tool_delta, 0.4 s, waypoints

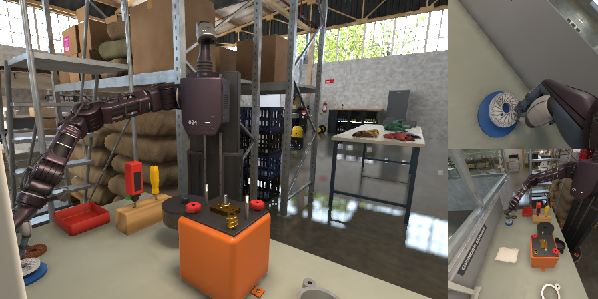R -501 359 529, -1 100 0, -41 0 -91, 1, tips 12 31 105, 20 43 106, 6 47 105, -8 34 53, -18 33 48. Base. Camera 409, 0 18 98, 100 0 0

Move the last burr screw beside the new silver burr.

R500500503499501499499t501504500i500501500m500499499r500500501l500500501 B500500500
